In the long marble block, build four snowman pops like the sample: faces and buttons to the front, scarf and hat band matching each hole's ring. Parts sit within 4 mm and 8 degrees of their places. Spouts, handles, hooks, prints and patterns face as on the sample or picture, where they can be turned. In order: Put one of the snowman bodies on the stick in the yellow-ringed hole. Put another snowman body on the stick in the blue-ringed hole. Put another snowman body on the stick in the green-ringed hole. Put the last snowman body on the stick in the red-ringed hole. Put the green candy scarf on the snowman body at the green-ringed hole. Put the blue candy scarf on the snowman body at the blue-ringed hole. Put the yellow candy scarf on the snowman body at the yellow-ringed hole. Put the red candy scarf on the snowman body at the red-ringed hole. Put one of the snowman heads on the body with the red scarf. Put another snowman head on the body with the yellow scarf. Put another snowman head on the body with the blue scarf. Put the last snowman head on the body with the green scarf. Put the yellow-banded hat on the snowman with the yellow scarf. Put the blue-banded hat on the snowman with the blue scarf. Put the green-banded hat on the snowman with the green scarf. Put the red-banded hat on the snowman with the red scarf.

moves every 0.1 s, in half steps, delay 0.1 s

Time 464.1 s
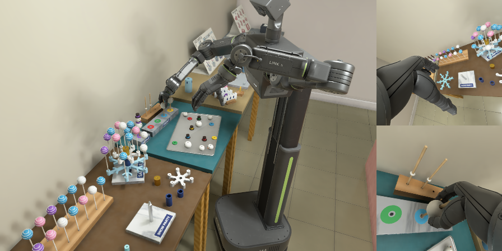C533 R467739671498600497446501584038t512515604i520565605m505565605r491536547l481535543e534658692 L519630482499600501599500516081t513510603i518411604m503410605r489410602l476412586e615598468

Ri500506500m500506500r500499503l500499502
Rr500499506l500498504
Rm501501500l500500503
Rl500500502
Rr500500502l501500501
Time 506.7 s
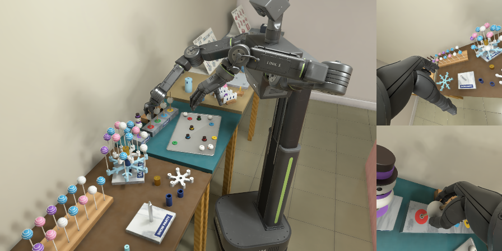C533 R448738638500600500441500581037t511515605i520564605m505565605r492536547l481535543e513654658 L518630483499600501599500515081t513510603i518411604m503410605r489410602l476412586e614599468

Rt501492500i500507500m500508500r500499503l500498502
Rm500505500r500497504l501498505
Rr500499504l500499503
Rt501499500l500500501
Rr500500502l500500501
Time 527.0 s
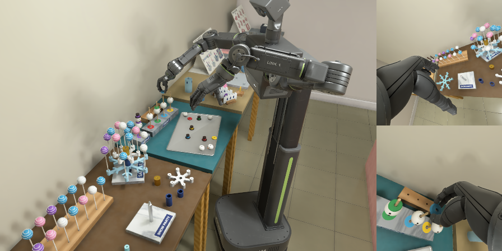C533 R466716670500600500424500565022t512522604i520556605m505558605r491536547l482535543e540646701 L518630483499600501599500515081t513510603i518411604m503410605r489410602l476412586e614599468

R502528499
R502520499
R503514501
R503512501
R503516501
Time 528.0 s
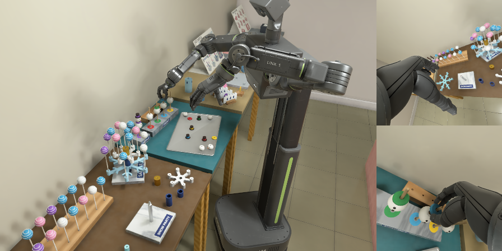C533 R466729671500600500424500565022t512522604i520556605m505558605r491536547l482535543e537651698 L518630483499600501599500515081t513510603i518411604m503410605r489410602l476412586e614599468

R503520501
hold
hold
hold
Rt500506499i499498500m501495499
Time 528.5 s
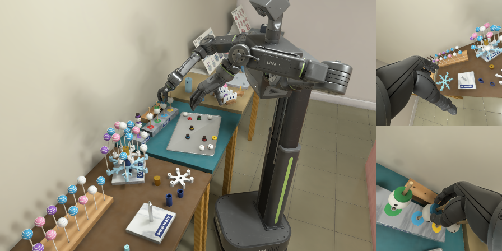C533 R466732671500600500424500565022t512522604i520556605m505558605r491536547l482535543e537652697 L518630483499600501599500515081t513510603i518411604m503410605r489410602l476412586e614599468

Rt500502500i500499500m500498500
Rt500499500i500501500m500501500
Rt500499500
Rt500499500i500502500m500502500
Rt500498500i500503500m500503500
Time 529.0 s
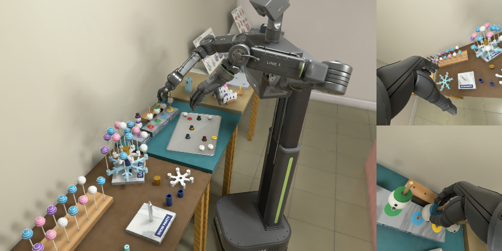C533 R466732671500600500424500565026t512520604i520558605m505559605r491536547l482535543e537652697 L518630483499600501599500515081t513510603i518411604m503410605r489410602l476412586e614599468

Rt500495500i500506500m500506500r500499501l500500501
Rt500493500i500507500m500506500l501498502
Rr500499505l500499503
Ri500503500r500499504
Rl500499505
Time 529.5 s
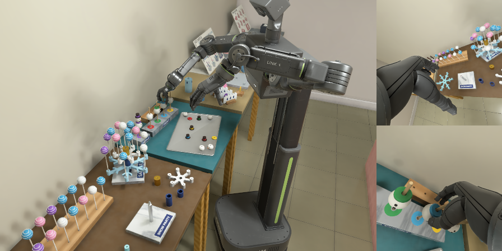C533 R466732671500600500424500565040t512513604i520566605m505566605r491534551l482534545e537652697 L518630483499600501599500515081t513510603i518411604m503410605r489410602l476412586e614599468

Rt501499500r500500502l501499504
hold
Rr500500502
Rl500500501
Rr500500502
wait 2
R503474501
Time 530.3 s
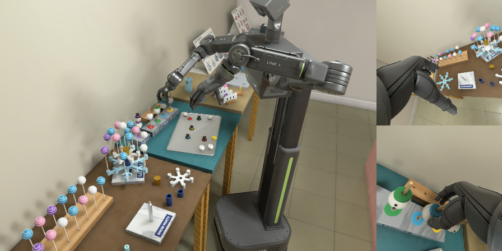C533 R466732671500600500424500565041t513512604i520566605m505566605r491534555l482532550e537652697 L518630483499600501599500515081t513510603i518411604m503410605r489410602l476412586e614599468

R503448501
R503424501
R505416497500498500500
R523428487500486500500
R543446474500468500500
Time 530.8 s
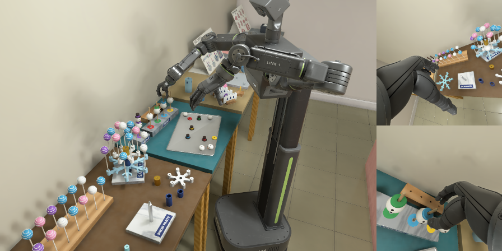C533 R467719670499600500424500565041t513512604i520566605m505566605r491534555l482532550e540647701 L518630483499600501599500515081t513510603i518411604m503410605r489410602l476412586e614599468

R566468459500446500500
R582484450500428500500
R591498445499418498500
R589506446499412498500
R585514446499410498500
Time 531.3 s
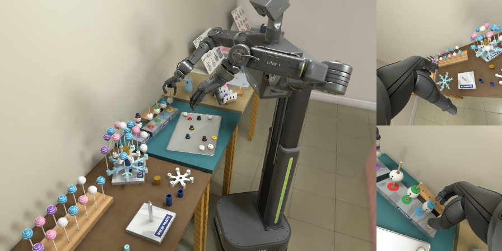C533 R481714661499600501403499525042t513512604i520566605m505566605r491534555l482532550e552642710 L518630483499600501599500515081t513510603i518411604m503410605r489410602l476412586e614599468

R581520448499408498500
R579524449499408498500
R579526452497408499500
R580528451497410499500
R580532451497410499500
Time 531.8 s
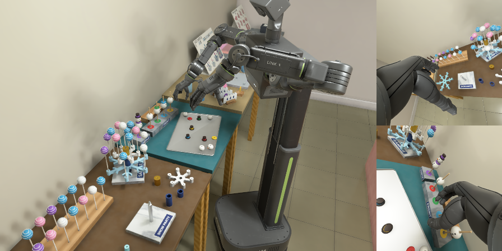C533 R498719650500600501409500458042t513512604i520566605m505566605r491534555l482532550e560639713 L518630483499600501599500515081t513510603i518411604m503410605r489410602l476412586e613599468

R584538449497410499500
R586542448498414501500e480504493
R592548442498422501500e470514487
R598556437500436500500
R607568434499458498500
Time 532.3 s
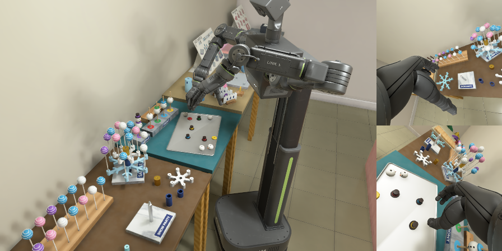C533 R517727639499600500451500413042t513512604i520566605m505566605r491534555l482532550e557642712 L518630483499600501599500515081t513510603i518411604m503410605r489410602l476412586e613599468

R611576432499478498500
R609582433
R600586438
R576580451
R551570467
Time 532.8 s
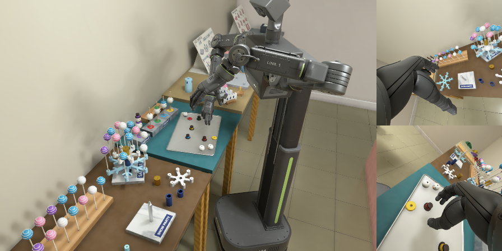C533 R539745625500600500464500407042t513512604i520566605m505566605r491534555l482532550e555659706 L518630483499600501599500515081t513510603i518411604m503410605r489410602l476412586e613599468

R528544484
R513522495
hold
hold
hold
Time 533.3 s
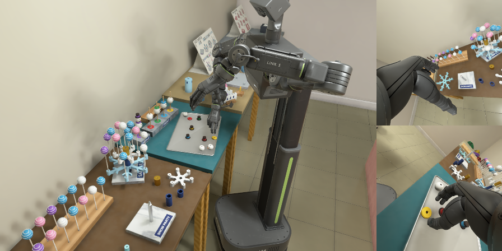C533 R544752622500600500464500407042t513512604i520566605m505566605r491534555l482532550e556665704 L518630483499600501599500515081t513510603i518411604m503410605r489410602l476412586e613599468

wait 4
R500500500
hold
hold
R501498502
hold
R501502502
R501518497
R499534494
R500546491
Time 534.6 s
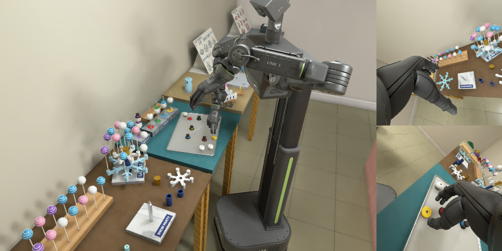C533 R543754621500600500464500407042t513512604i520566605m505566605r491534555l482532550e556666703 L518630483499600501599500515081t513510603i518411604m503410605r489410602l476412586e613599468

R499550494
R501546497
R502536499
R503522501
hold
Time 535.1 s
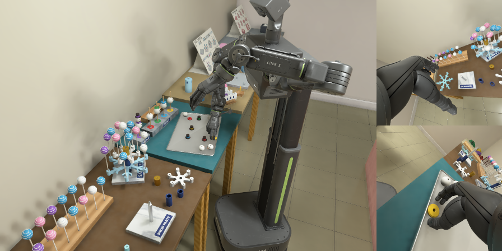C533 R543763620500600500464500407042t513512604i520566605m505566605r491534555l482532550e556672699 L518630483499600501599500515081t513510603i518411604m503410605r489410602l476412586e613599468

hold
Rm500501500
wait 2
Rt500506500i500495500m500495500
Rt500511500i500489500m500489500
Rt500504500i499499500m500498500
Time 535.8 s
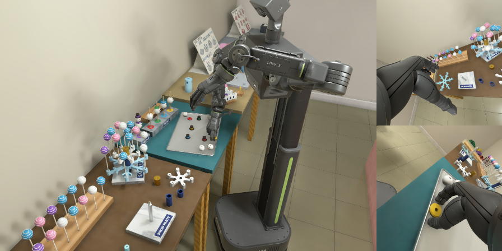C533 R543764620500600500464500407033t513516605i520561605m505561605r491534555l482532550e556672699 L518630483499600501599500515081t513510603i518411604m503410605r489410602l476412586e613599468

Rt500510498i499497499m500497499r500500499l501501498
Rt501515497i499494499m500495498r500500498
Rt501514497r500500498l501500498
Rt501510498m500494499r500500498l500500498
Rt501511498i499493499m500494499r500500498
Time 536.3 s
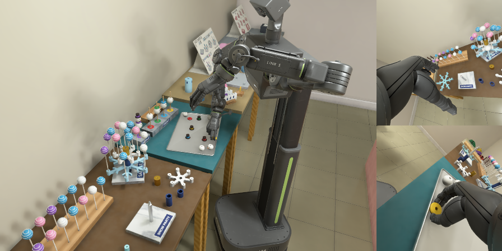C533 R543764620500600500464500407024t513523604i520559605m505559605r491534553l482533548e556672699 L518630483499600501599500515081t513510603i518411604m503410605r489410602l476412586e613599468

R501488502500502500500t501511497r500500498l500500498
R499466503500504500500t501512497i499492498m500493498r500500498
R491436512500514500500t500510498i500494499m500495499r500500498l501501498
R476410527500530500500t500508498i500495499m500496499r500500498
R458398544500544500500r500501498l500501498
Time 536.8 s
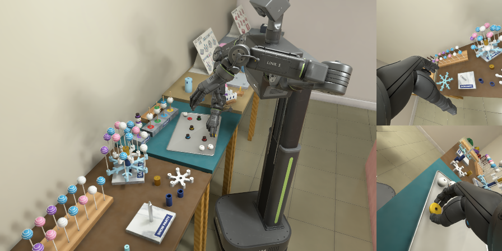C533 R541755622500600500457500410023t513522604i520558605m505558605r492534550l482534545e558667703 L518630483499600501599500515081t513510603i518411604m503410605r489410602l476412586e613599468

R443398559500556500500t501510497i499494498m500495498r500501498
R434406571498562501500t501512497m500494498
R428416576499568503500i499494498r500501499l500501499
R423424579501570502500t501513497
R422432582501574502500r500501499
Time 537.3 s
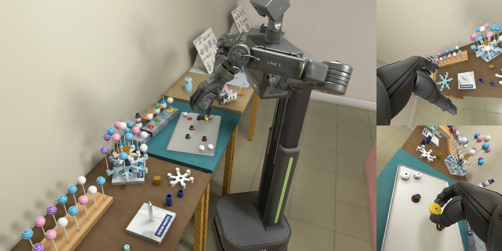C533 R527735636500600500421500438023t513523604i520558605m505558605r492536548l482535543e564651712 L518630483499600501599500515081t513510603i518411604m503410605r489410602l476412586e613599468

R422436582500574500500
R422440582501576502500
R420444583501576502500
R419448584501576502500
R418450587501574502500
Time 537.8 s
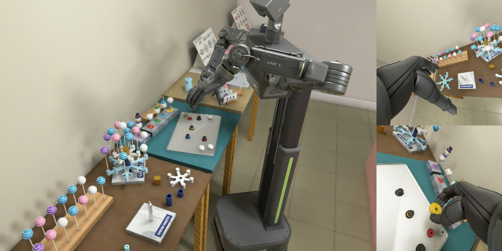C533 R509723654500600500401500490023t513523604i520558605m505558605r492536547l482535543e565642714 L518630483499600501599501515081t513510603i518411604m503410605r489410602l476412586e613599468

R416454588501574502500
R413456591501572502500
R410460593500570500500
R408466594500566500500e468510488
R408472594500562500500
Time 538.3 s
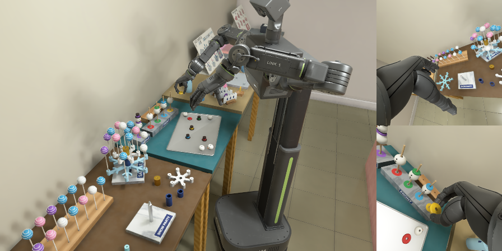C533 R490714674500600500409501542023t513523604i520558605m505558605r492536547l482535543e562642714 L518630483499600501599501515081t513510603i518411604m503410605r489410602l476412586e613599468

R416482588501554502500
R431492573501540502500
R453498551501526502500
R474500528
hold
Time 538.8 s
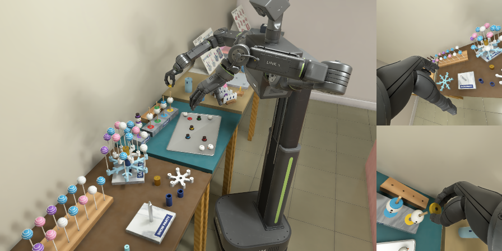C533 R476712688500600499424501565023t513523604i520558605m505558605r492536547l482535543e556645711 L518630483499600501599500515081t513510603i518411604m503410605r489410602l476412586e614599468

R499498503t501508498i500496500m500496499
hold
hold
Ri499495499
hold
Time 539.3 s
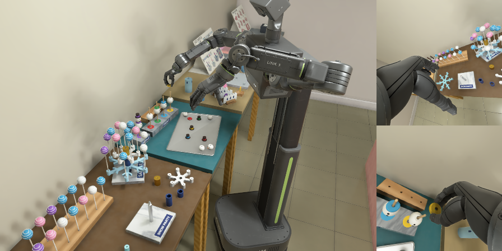C533 R476712688500600500425500566023t513522604i520558606m505558605r492536547l482535543e556645711 L518630483499600501599500515081t513510603i518411604m503410605r489410602l476412586e613599468

hold
R506514494
R510530490
R509538491
R506538494
R503528498
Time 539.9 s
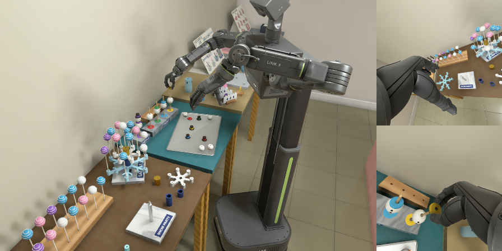C533 R477718687500600500425500566023t513522604i520558606m505558605r492536547l482535543e556648710 L518630483499600501599500515081t513510603i518411604m503410605r489410602l476412586e613599468

R503520501
R503514501
R503514501
R501516502
R501524502
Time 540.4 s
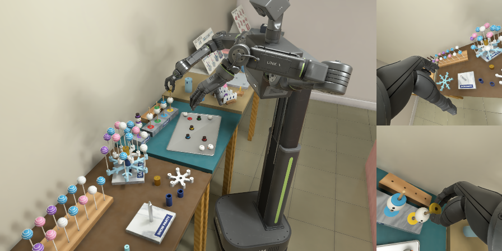C533 R477722687500600500425500566023t513522604i520558606m505558605r492536547l482535543e555650709 L518630483499600501599500515081t513510603i518411604m503410605r489410602l476412586e613599468

R497538504
R496552505
R497550504
R499538503
R501520502
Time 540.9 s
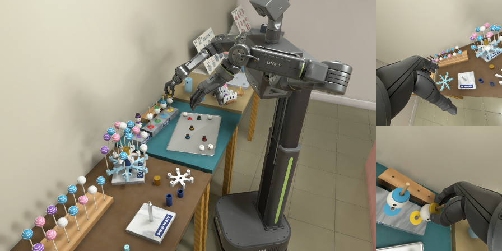C533 R476731687500600500425500566023t513522604i520558606m505558605r492536547l482535543e553654707 L518630483499600501599500515081t513510603i518411604m503410605r489410602l476412586e613599468

hold
hold
hold
hold
Rt500506499i500496499m500497499
Rt500502500i500499500m500499500
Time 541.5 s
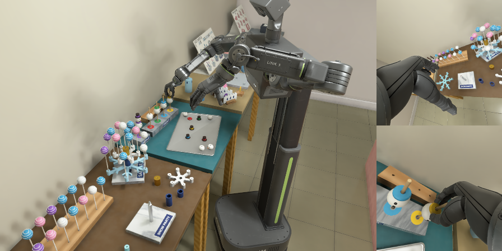C533 R476732688500600500425500566023t513522604i520558606m505558605r492536547l482535543e553655707 L518630483499600501599500515081t513510603i518411604m503410605r489410602l476412586e613599468

Rt500499500i500501500m500501500
Rt500499500i500502500m500502500
Rt500499500i500502500m500502500
Rt500498500i500503500m500502500
Rt500494500i500505500m500505500r500499501l500499501
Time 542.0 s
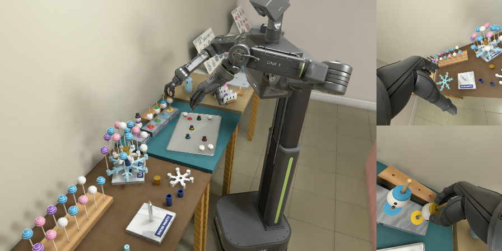C533 R476732688500600500425500566029t513520605i520561606m505561605r492536547l482535543e553655707 L518630483499600501599500515081t513510603i518411604m503410605r489410602l476412586e613599468

Rt500492500i500506500m500506500l500500502
Rr500499505l500499503
Rr500499504l501497504
Rl501498504
Rr500499503l500499503
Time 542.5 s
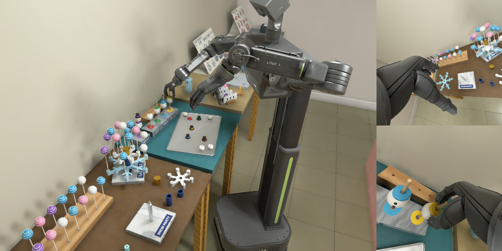C533 R476732688500600500425500566042t513512605i520567606m505567605r492534552l482532547e553655707 L518630483499600501599500515081t513510603i518411604m503410605r489410602l476412586e613599468

Rl500500502
hold
Rr500500502l500500501
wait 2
R503474501
R504448500500498500500
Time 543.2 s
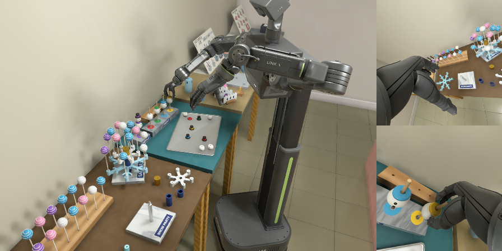C533 R476731688500600500425500566042t513512605i520567606m505567605r492534555l482532550e553654707 L518630483499600501599500515081t513510603i518411604m503410605r489410602l476412586e613599468

R513422495500486500500
R526412490500470500500
R544426485502458499500
R558450477500450500500
R573490471500442500500
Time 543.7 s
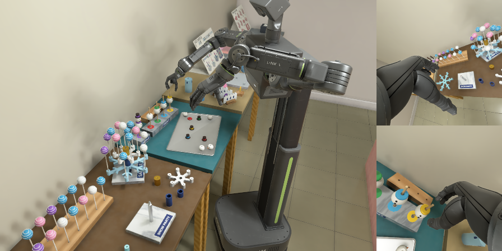C533 R482716685500600501412499548042t513512605i520567606m505567605r492534555l482532550e561642713 L518630483499600501599500515081t513510603i518411604m503410605r489410602l476412586e614599468

R580526467499430498500
R583558468499420498500
R578576468499414498500
R573590471497412499500
R568598474497412499500
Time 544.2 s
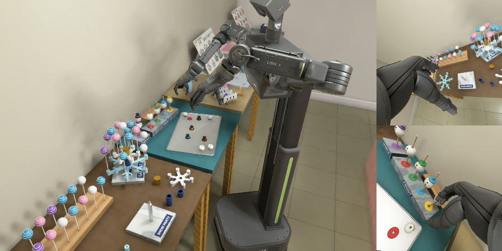C533 R498727678500600501400500492042t513512605i520567606m505567605r492534555l482532550e568636716 L518630483499600501599500515081t513510603i518411604m503410605r489410602l476412586e613599468

R563606477499414498500
R557610480500420500500
R542600486500436500500
R529582491500452500500
R516550496500472500500
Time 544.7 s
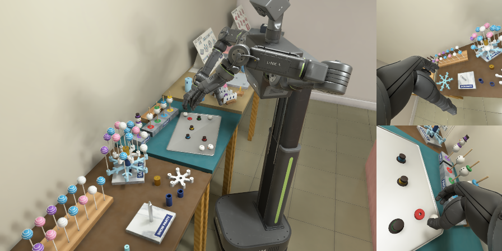C533 R508749675500600500419500442042t513512605i520567606m505567605r492534555l482532550e564647713 L518630483499600501599500515081t513510603i518411604m503410605r489410602l476412586e613599468

hold
hold
hold
hold
hold
hold
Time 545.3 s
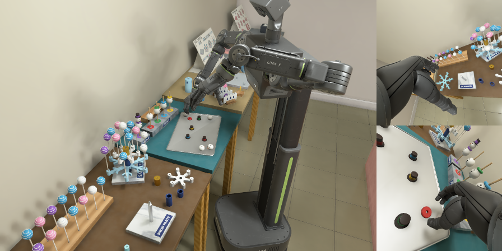C533 R509752674500600500422500437042t513512605i520567606m505567605r492534555l482532550e563648712 L518630483499600501599500515081t513510603i518411604m503410605r489410602l476412586e613599468

R498518497
R493536492
R493548492
R495550496
R497544499
R500536500
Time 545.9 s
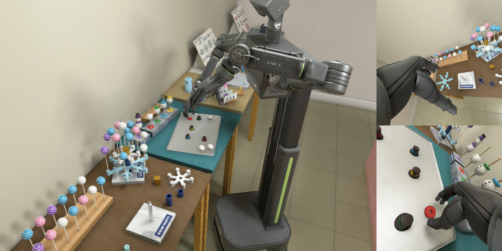C533 R508760673500600500422500437042t513512605i520567606m505567605r492534555l482532550e561656709 L518630483499600501599500515081t513510603i518411604m503410605r489410602l476412586e613599468

R500522500
hold
hold
hold
hold
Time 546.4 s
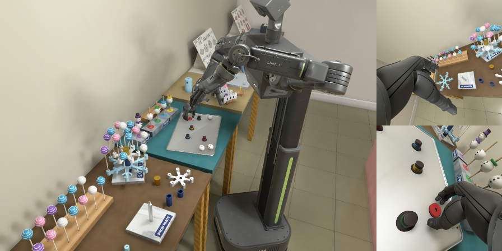C533 R508764673500600500422500437042t513512605i520566606m505566605r492534555l482532550e561659708 L518630483499600501599500515081t513510603i518411604m503410605r489410602l476412586e613599468

Rt500506500i500494500m500495500
Rt500511500i500489500m500489500
Rt500504500i500498500m500498500
Rt501510498i499495499m500496499r500501498l501501499
Rt501515496i499492498m500494498r500500497l501500498
Rl501500498
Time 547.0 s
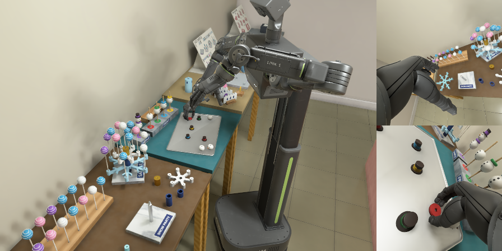C533 R507764673500600500422500437027t513521604i520560605m505559605r492534554l482533549e561659708 L518630483499600501599500515081t513510603i518411604m503410605r489410602l476412586e613599468

R503488501500502500500r500500498l500500498
R503462501500504500500m500494498r500500498l500500498
R490426494500512500500t500508498i499495499r500500498
R470394482500524500500t500506499i500497499m500496499r500500498l501501498
R449380469500538500500t501507499i500496499r500500498
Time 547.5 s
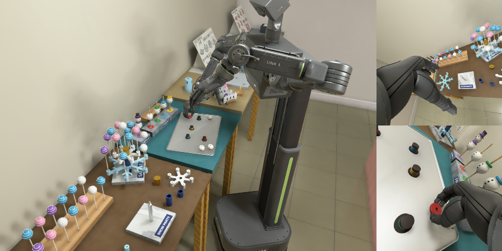C533 R506756673500600500420500441023t513522604i520558605m506558605r492534551l482533546e562652711 L518630483499600501599500515081t513510603i518411604m503410605r489410602l476412586e613599468

R431380458500548500500t501509498m500495499r500500498l500500498
R417386450500552500500t501511497r499501498l500500498
R407396444498556501500i499495499m499494498e464498488
R401404441498558501500t501512497i499494499m499493498l500501499
R395412439500560500500r500501499
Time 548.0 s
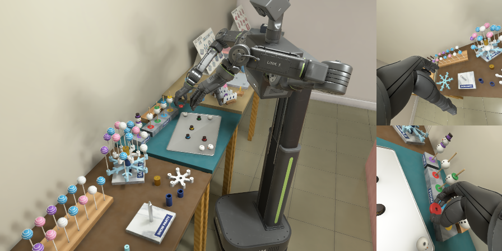C533 R489732663500600500403500474023t513523604i520558605m505558605r491534548l482534543e557647711 L518630483499600501599500515081t513510603i518411604m503410605r489410602l476412586e613599468

R390418438500560500500
R386426435501558502500
R382434431501556502500
R381444429501552502500
R388460434500544500500e401528395
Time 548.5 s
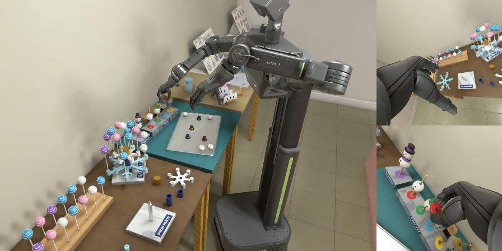C533 R464716649500600500402500517022t513523604i520557605m505557605r492535547l482534543e538657696 L518630483499600501599501515081t513510603i518411604m503410605r489410602l476412586e613599468

R407478444501532502500e420518405
R435492461501520502500e444510428
hold
R488500495501504502500
R499500503t501507499i499496500m500496499r500501499l500501500
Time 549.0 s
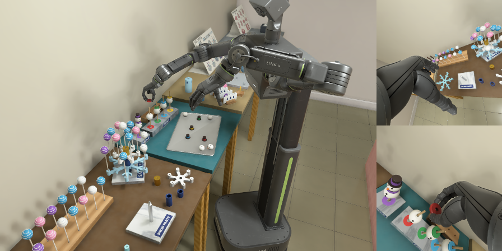C533 R448712639500600500407500536022t513523604i520557605m505557605r492535547l482534543e526659682 L518630482499600501599500515081t513510603i518411604m503410605r489410602l476412586e614599468

hold
hold
Rt500508498i500496499
hold
hold
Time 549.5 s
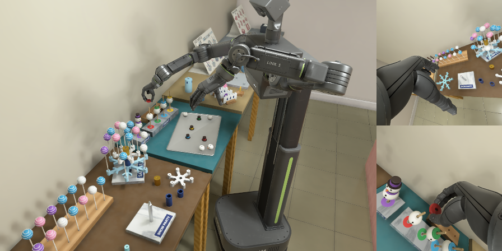C533 R448712639500600500407500536023t513522604i520557606m505557605r492536547l482535543e526659682 L518630483499600501599500515081t513510603i518411604m503410605r489410602l476412586e614599468

hold
hold
hold
R502514495
R500528488
R502536487
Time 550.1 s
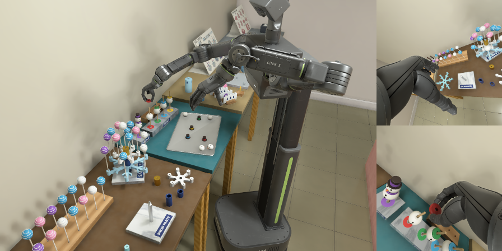C533 R448713638500600500407500536023t513522604i520557606m505558605r492536547l482535543e526660681 L518630483499600501599500515081t513510603i518411604m503410605r489410602l476412586e614599468

R502534495
R502528499
R503520501
R503514501
R503512501
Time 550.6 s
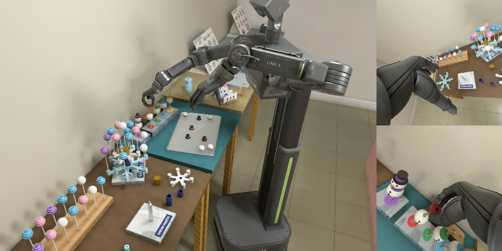C533 R448720637500600500407500536023t513522604i520557606m505558605r492536547l482535543e526663679 L518630483499600501599500515081t513510603i518411604m503410605r489410602l476412586e614599468

R502516503
R503524505
R504540507
R503552510
R504548507
